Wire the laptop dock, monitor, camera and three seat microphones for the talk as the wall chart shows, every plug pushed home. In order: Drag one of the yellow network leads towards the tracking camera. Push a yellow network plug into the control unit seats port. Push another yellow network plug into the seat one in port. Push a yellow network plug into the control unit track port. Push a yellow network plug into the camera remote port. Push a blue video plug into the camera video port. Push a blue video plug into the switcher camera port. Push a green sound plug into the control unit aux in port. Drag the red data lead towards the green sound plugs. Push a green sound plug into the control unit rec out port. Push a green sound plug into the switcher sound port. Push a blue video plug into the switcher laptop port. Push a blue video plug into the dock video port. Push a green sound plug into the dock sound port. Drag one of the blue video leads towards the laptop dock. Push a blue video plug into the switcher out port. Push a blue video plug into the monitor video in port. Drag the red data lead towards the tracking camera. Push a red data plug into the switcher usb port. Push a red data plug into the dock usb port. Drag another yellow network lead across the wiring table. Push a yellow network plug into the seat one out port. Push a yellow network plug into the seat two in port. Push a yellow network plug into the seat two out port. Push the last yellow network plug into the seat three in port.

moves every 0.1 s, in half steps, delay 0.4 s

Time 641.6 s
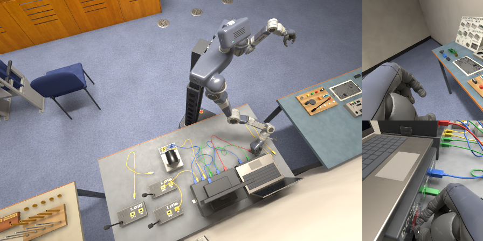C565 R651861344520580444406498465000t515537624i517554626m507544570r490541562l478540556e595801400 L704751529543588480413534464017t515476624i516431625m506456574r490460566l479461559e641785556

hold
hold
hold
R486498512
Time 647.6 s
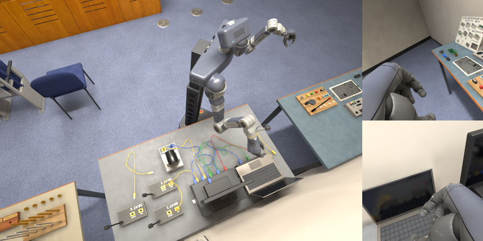C565 R624773325566574491481506402018t515524624i515570626m506544574r490540566l479539559e572806383 L704751529543588480413534464017t515476624i516431625m506456574r490460566l479461559e641785556

R433448498461482533500
R436472516467494530500
R449498526479500517500
R463512524492500507500
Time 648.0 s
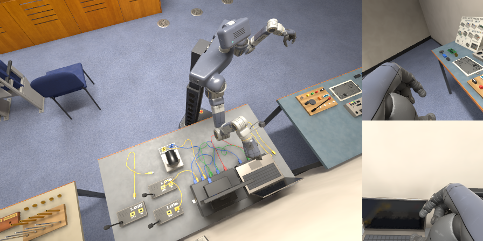C565 R607752317553584489514479403018t515524624i515570626m506544574r490540566l479539559e567791362 L704750529543588480413534464017t515476624i516431625m506456574r490460566l479461559e641785556

R480508515
R493502505
hold
hold
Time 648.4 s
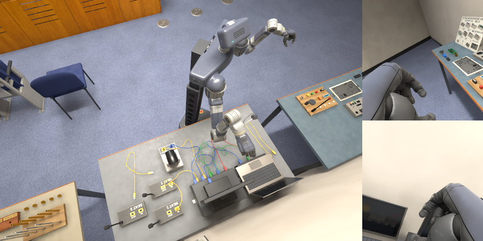C565 R597750320541588476520466408018t515524624i515570626m506544574r490540566l479539559e562790360 L704750529543588480413534464017t515476624i516431625m506456574r490460566l479461559e641785556

B499499498
B497493491
B494483480
B490473468
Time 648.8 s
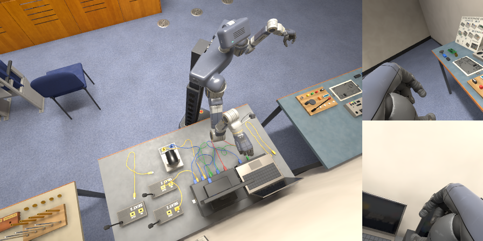C565 R595751321540588476520466408018t515524624i515570626m506544574r490540566l479539559e561791361 L704751529543588480413534464017t515476624i516431625m506456574r490460566l479461559e641785556

B485464457
B481456448
B479449440
B476445433
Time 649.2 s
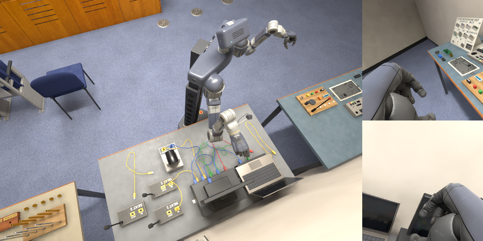C565 R587750318539588474517466408018t515524624i515570626m506544574r490540566l479539559e555791358 L704751521541588478412533467017t515476624i516431625m506456574r490460566l479461559e641785552

B474441428
B473439426
B473439425
R496500501 B473440426
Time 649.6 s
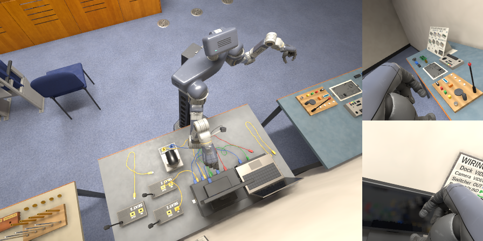C565 R535751299534588468498466406018t515524624i515570626m506544574r490540566l479539559e511791346 L689750476537588471407534485017t515476624i516431625m506456574r490460566l479461559e634785518

B474443429
B476447435
B479452442
B483459450
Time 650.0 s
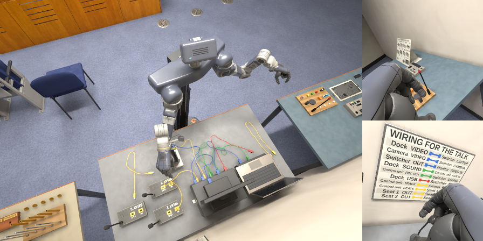C565 R480751292527588462480466408018t515524624i515570626m506544574r490540566l479539559e472791342 L666750435531588464406534504017t515476624i516431625m506456574r490460566l479461559e623785491

B487468460
B491477471
B495486483
hold
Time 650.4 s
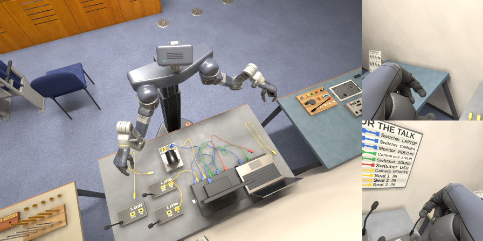C565 R427751295520588457463466413018t515524624i515570626m506544574r490540566l479539559e427791347 L636750401524588459409534521017t515476624i516431625m506456574r490460566l479461559e605785462

hold
B500500500
E510501
E533502
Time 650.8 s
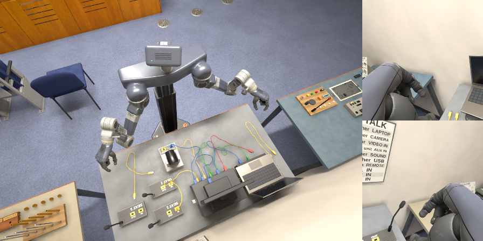C565 R406751300516588456456466417018t515524624i515570626m506544574r490540566l479539559e407791352 L624750388520588458410534528017t515476624i516431625m506456574r490460566l479461559e594785450

E565504
E598505
E625506
E642507
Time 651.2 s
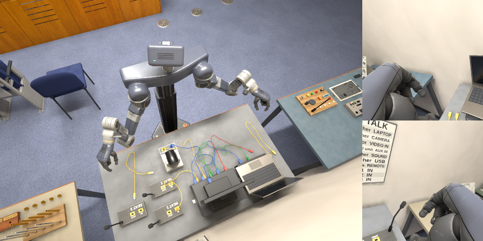C565 R408751300516588456456466417018t515524624i515570626m506544574r490540566l479539559e407791352 L625751389520588457410534528017t515476624i516431625m506456574r490460566l479461559e594785450

E647507
E640507
E621506
E592505
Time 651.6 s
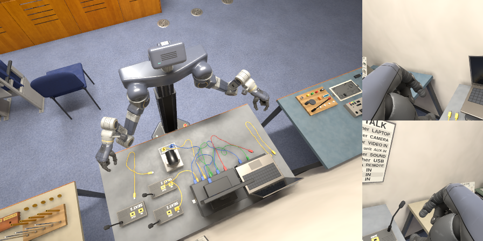C565 R407751300516588456456466417018t515524624i515570626m506544574r490540566l479539559e407791352 L624750388520588457410534528017t515476624i516431625m506456574r490460566l479461559e594785450

E557503
hold
hold
hold
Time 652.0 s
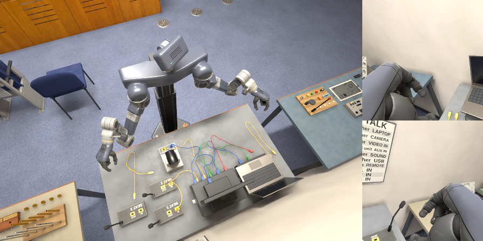C565 R407751300516588456456466417018t515524624i515570626m506544574r490540566l479539559e407791352 L624750389520588457410534528017t515476624i516431625m506456574r490460566l479461559e594785450

hold
hold
hold
L506508495497496503500
